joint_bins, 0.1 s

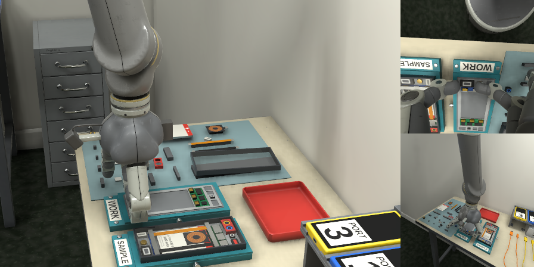R joints 45 58 2 108 -10 17 -121, 412 -333 23, 0 0 -100, 19 98 0, 25, tips 0 -25 158, 30 117 163, 0 23 161, -30 118 163. Torso joints 913. Base. Camera 130 -1182 590, 38 81 -44, 91 -42 1

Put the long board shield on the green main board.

128 126 128 129 128 129 128 42 128 128 128 128 129 128 128 128 128 128 129 127 128 128 128 128
